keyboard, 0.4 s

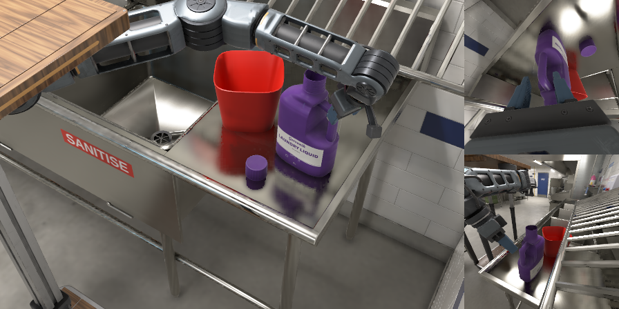R 247 782 892, -7 87 49, -90 16 -41, 45. Camera 1891, 0 72 70, 100 1 0

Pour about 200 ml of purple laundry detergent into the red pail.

> a15 f19 s20 i17 e18 j2
